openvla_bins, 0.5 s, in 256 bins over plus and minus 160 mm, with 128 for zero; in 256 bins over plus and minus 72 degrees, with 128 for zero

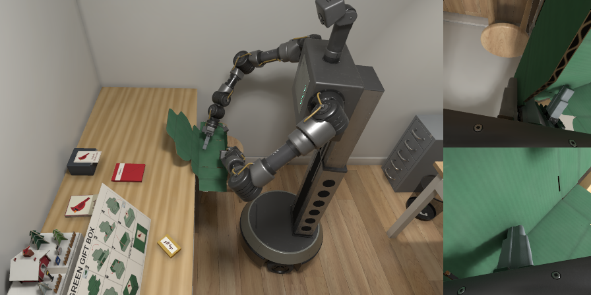R -94 -2 1666, -32 95 5, 1 6 -100, 0. L 31 41 1600, -15 0 99, -98 -10 -15, 3. Base. Camera 1976, 5 -70 -71

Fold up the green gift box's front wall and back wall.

118 126 126 128 128 128 10 113 128 128 128 128 128 0 128 128 128
